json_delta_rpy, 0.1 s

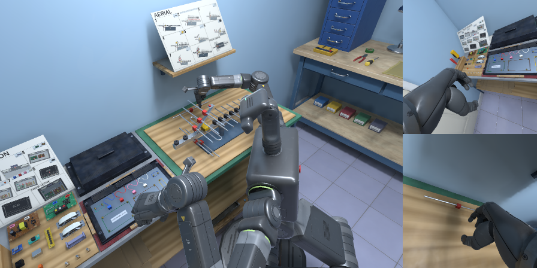R 503 -480 941, 0 0 -100, 51 -86 0, 23, tips 15 21 125, 16 73 125, 6 44 74, -10 40 66, -21 39 59. L 364 358 1124, 10 1 -100, -99 -9 -10, 35, tips 15 -22 124, 23 -72 125, 6 -72 125, -10 -40 66, -21 -39 60. Base. Camera 94 641 1739, 26 -71 -66, -95 -29 -6

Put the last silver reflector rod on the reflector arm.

{"right": {"position": {"x": 7.6, "y": -10.7, "z": -9.8}, "rotation": {"roll": -0.4, "pitch": 0.4, "yaw": -4.0}, "grip": 0.24}}
